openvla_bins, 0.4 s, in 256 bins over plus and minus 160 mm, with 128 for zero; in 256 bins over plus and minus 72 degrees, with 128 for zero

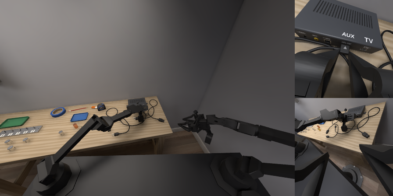R 206 143 610, -70 17 69, 65 -26 72, 66. L -78 103 999, -11 12 99, 99 -11 12, 19. Camera 720, 0 -79 -61

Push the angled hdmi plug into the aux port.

128 128 128 128 128 128 255 130 128 128 129 129 129 188
